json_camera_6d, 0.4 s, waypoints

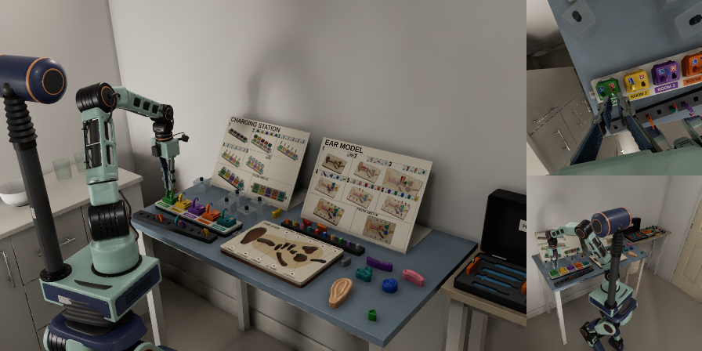R -354 31 2064, 4 91 41, 73 26 -64, 13. Base. Camera 935, -5 -92 -40
{"arm": {"position": [-0.354, 0.031, 2.064], "rotation": [0.685, -0.324, 0.652, 0.727, 0.258, -0.636], "gripper": 0.013}, "base": [0.000, 0.000, 0.000]}

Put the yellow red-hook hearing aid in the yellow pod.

{"arm": {"position": [-0.325, 0.013, 2.000], "rotation": [0.976, -0.127, 0.176, 0.213, 0.393, -0.895], "gripper": 0.013}, "base": [0.000, 0.000, 0.000]}
